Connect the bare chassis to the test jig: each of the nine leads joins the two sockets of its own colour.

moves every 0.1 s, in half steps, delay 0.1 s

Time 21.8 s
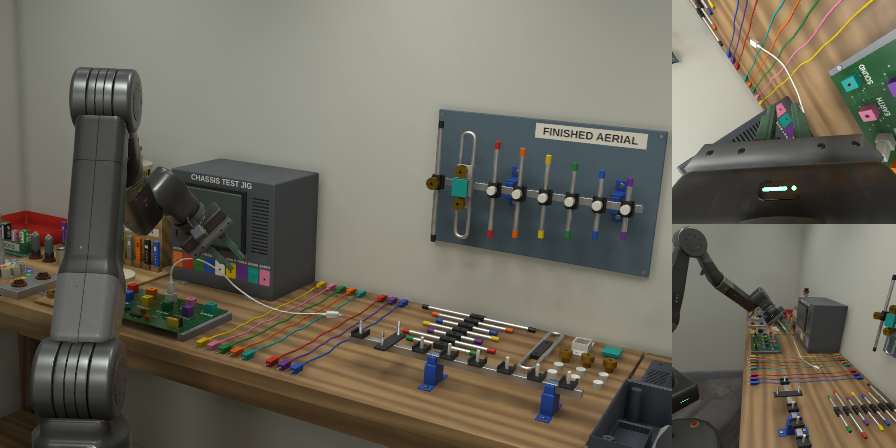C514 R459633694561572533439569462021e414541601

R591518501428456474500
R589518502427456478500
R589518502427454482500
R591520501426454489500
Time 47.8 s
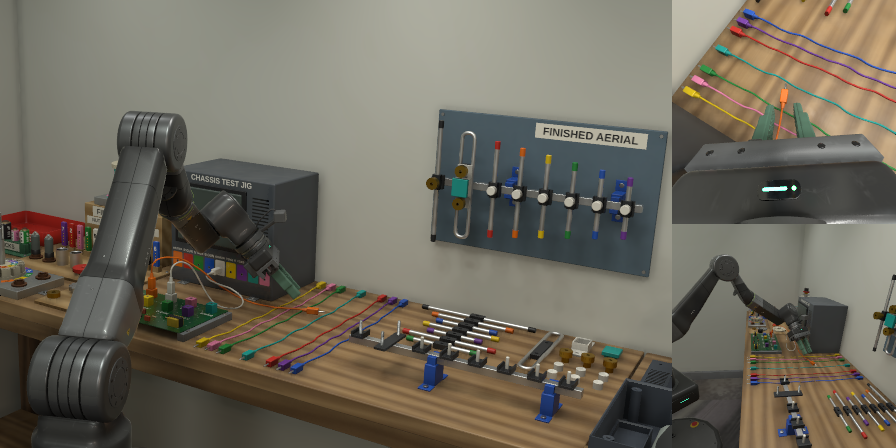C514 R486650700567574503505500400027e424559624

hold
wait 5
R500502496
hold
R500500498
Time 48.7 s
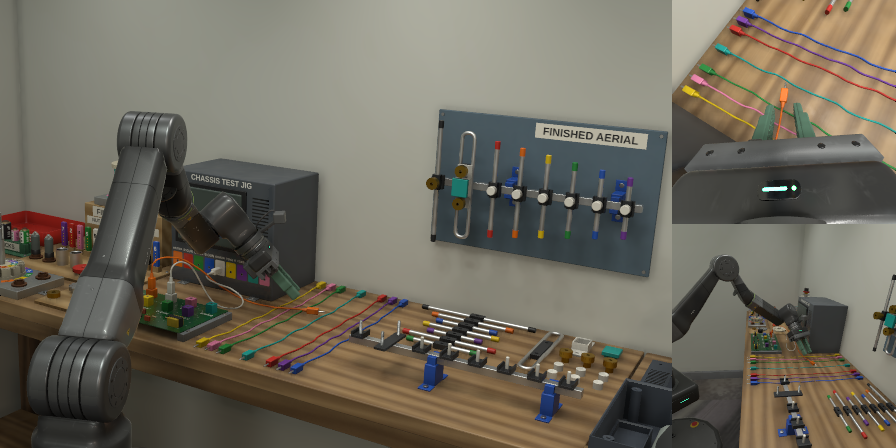C514 R486650700567574503505500400027e424559624

hold
hold
R520514500500498502500
R546528501
R550536500
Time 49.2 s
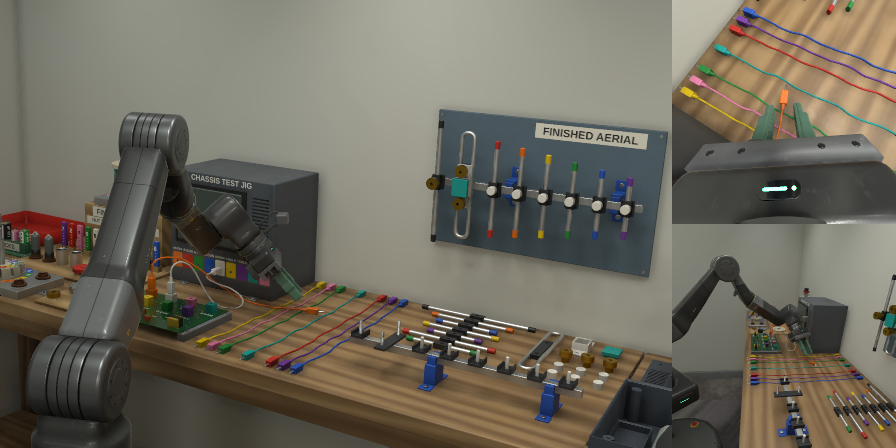C514 R489652700567575504506500400027e425559625

R532532498
R516524498
R510514499
R504506500
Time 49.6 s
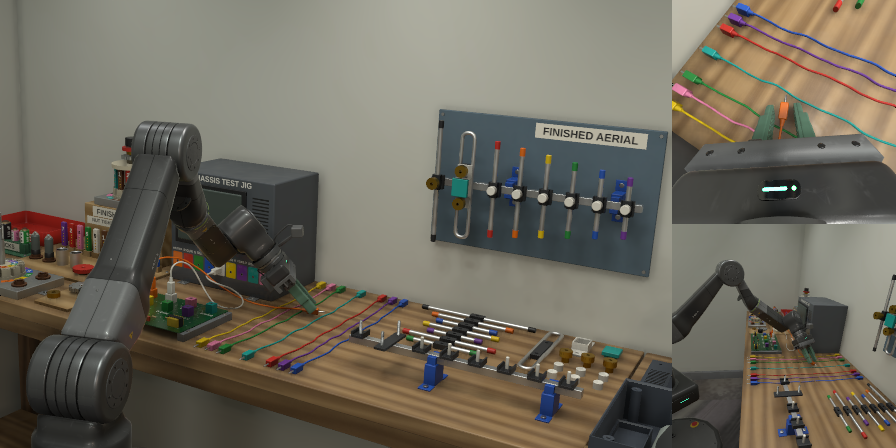C514 R495658700566575504506500400027e430563628

R500502498500500500473
hold
hold
hold
hold
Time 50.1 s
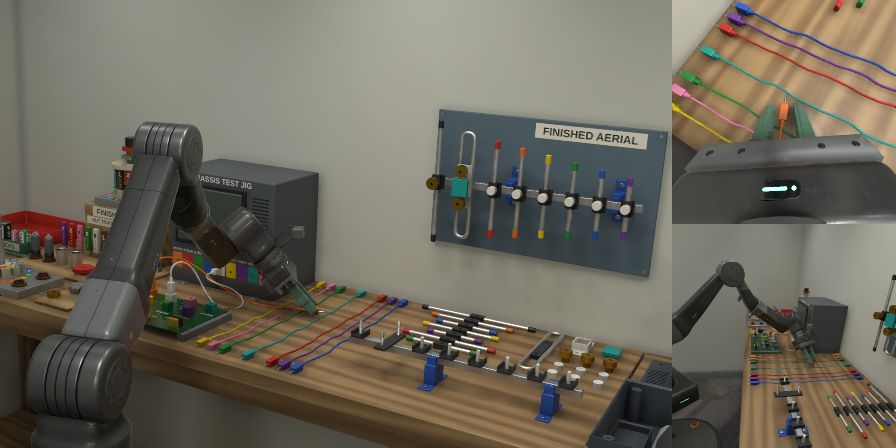C514 R495658700566575504506500400023e430564628

hold
hold
hold
R496472497498492502500
R485440494498480502500
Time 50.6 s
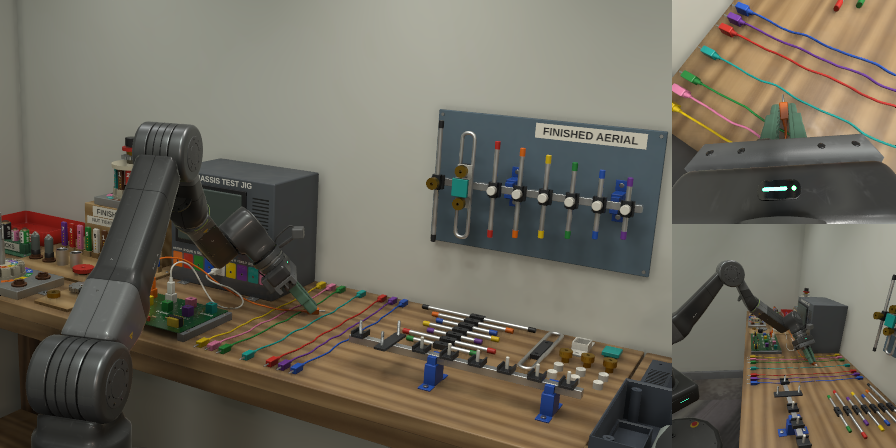C514 R495658700566575504506500400012e430562627

R454418487499458506500
R425416481497438508500
R407412481498428504500
R402418488502428500500
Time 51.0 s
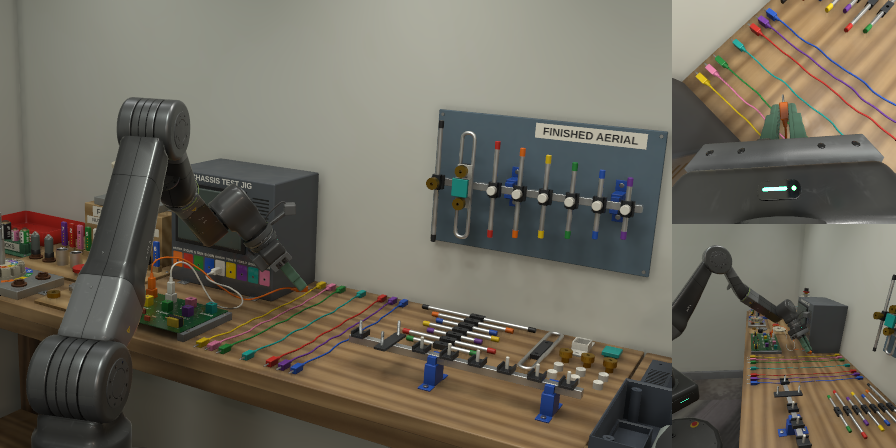C514 R484641698558578525541499409012e423545607

R392432505504436498500
R386452526504446498500
R385478550502462498500
R389496566500476498500
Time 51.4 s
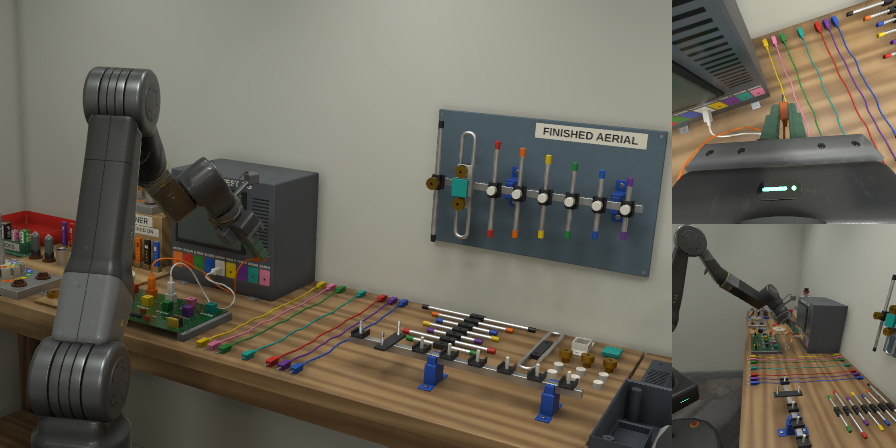C514 R463628699544576548574499433012e417538595

R392510575500484500500
R394512575500486500500
R396514575500488500500
R396512575502490502500
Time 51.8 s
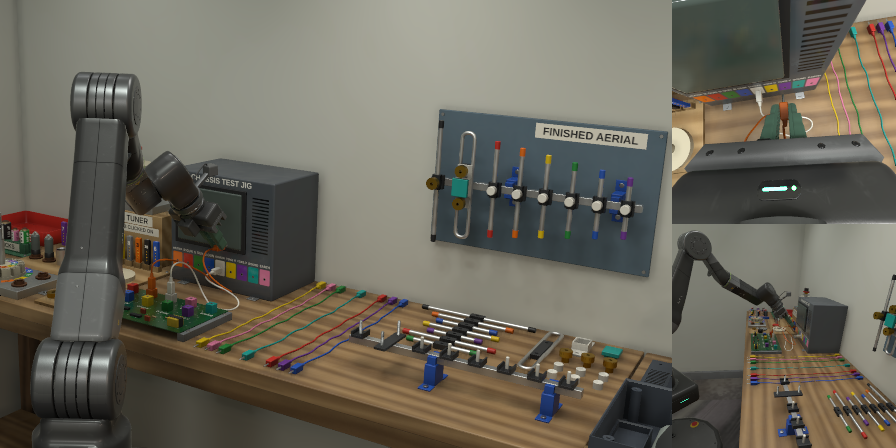C514 R440628715538575554583498444012e409542603

R396508575502492502500
R400508574504492502500
R413528565
R434552552
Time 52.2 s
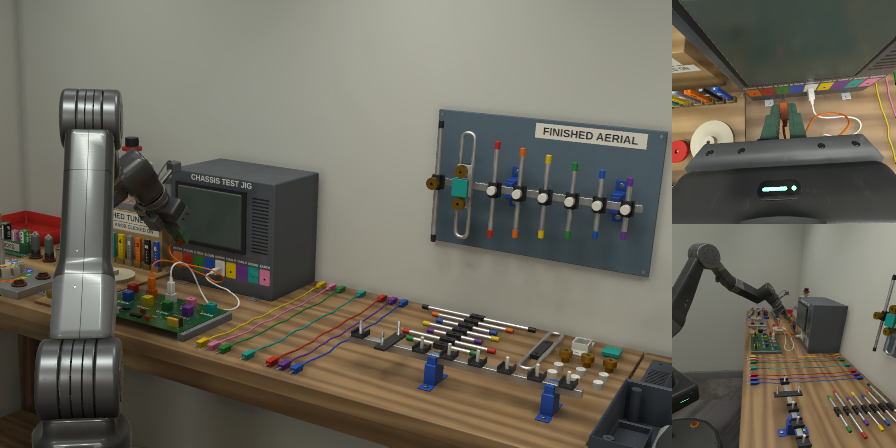C514 R415631733534575557587500450012e398553617

R464568538
R489570527
R502554520
R505534511
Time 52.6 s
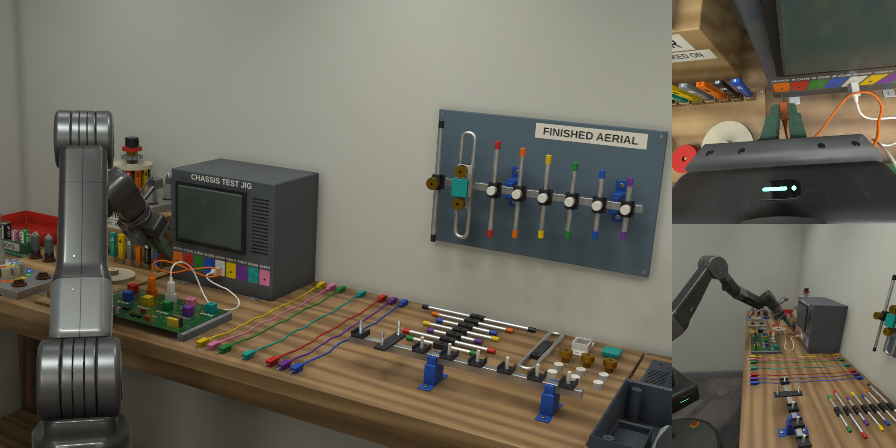C514 R408645741533575557587500450012e395562626

R505514505
hold
R502500498
hold
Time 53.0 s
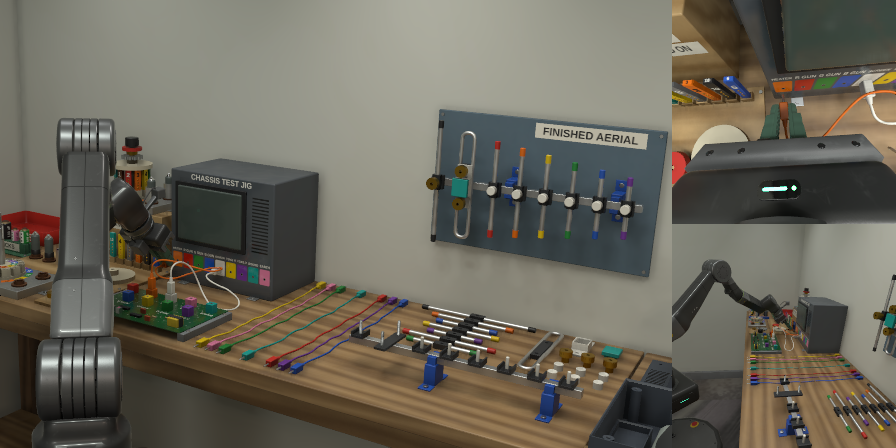C514 R409648742533575558587500450012e395563628

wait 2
R502500500
R504500503
R507500507
R507500509498500502500
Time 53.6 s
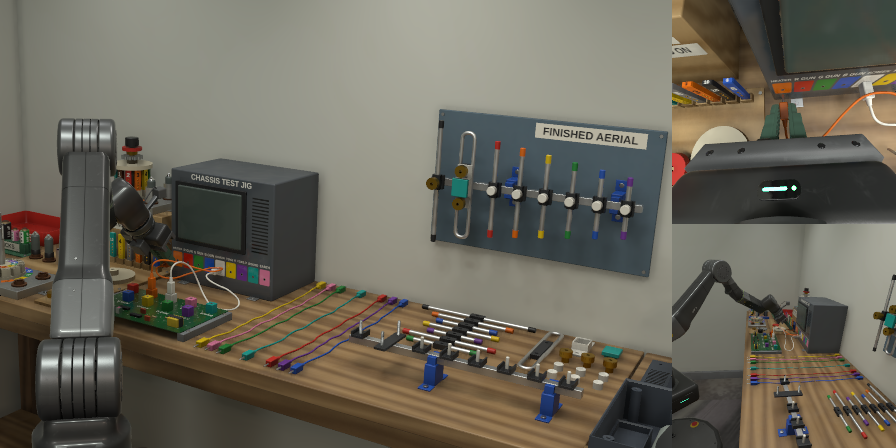C514 R410648743533575558587500450012e395564628

R507500507
R507502507500500500500
R507502509
R507500509
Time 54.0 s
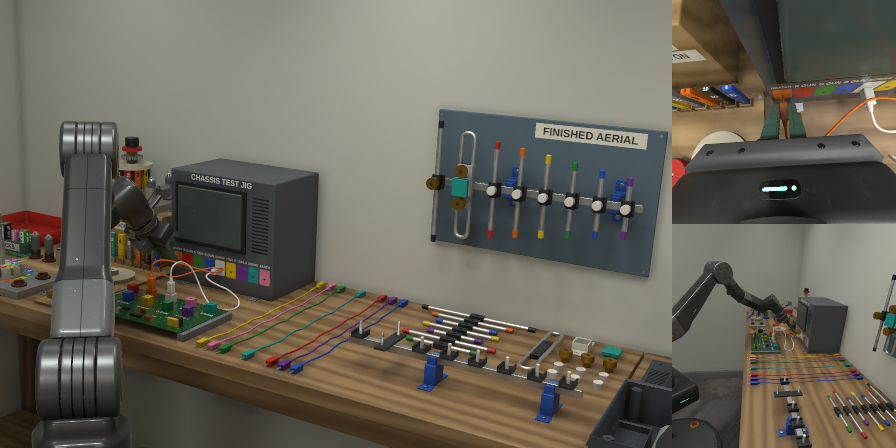C514 R411648745533575557587500450012e396565629

R507500509
R507500511
R508500513
R510500515504500500500
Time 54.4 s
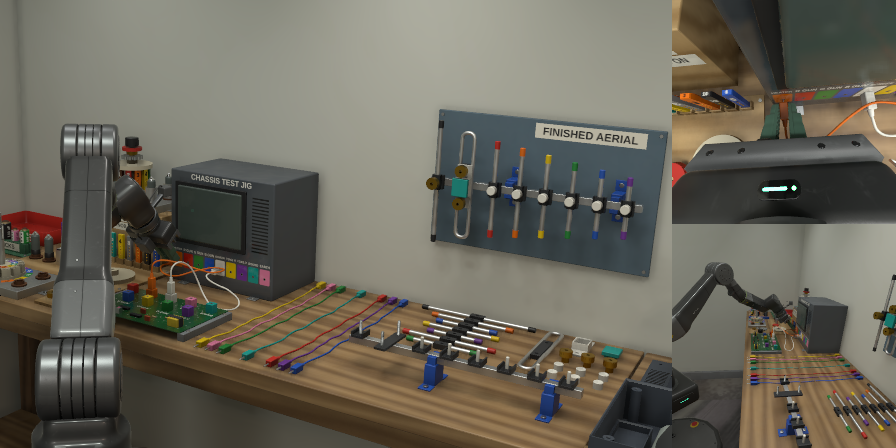C514 R411648746533576556587500450012e396566630

R512500519506500497500
R513500521508498497500
R513500521
R515500522508500497500
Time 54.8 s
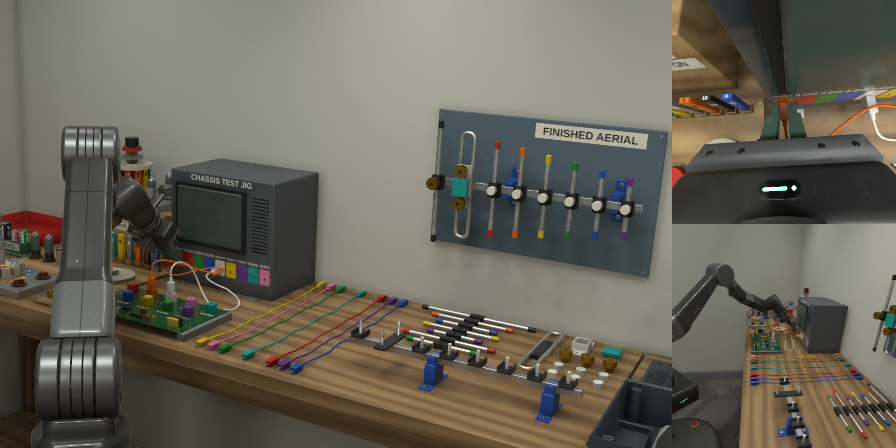C514 R412648748533575557587500450012e396567631

R502502500500500500500
hold
R502502500502500500500
hold
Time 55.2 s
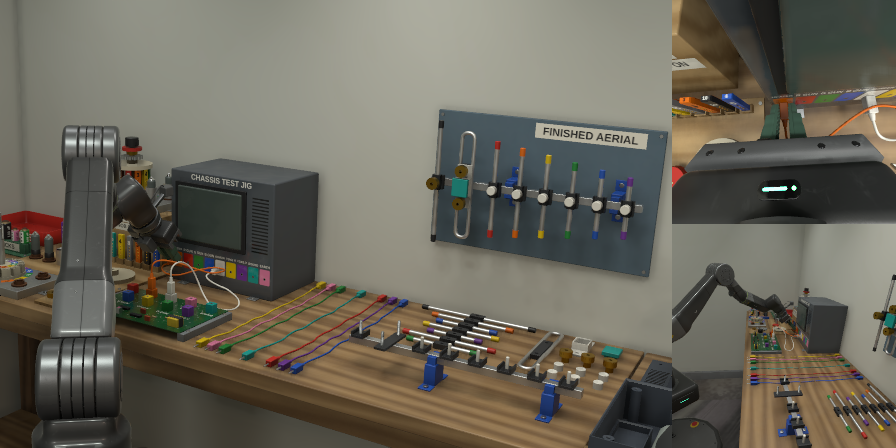C514 R412648748533575557587500450012e396567631

hold
hold
R504500500
R502500498
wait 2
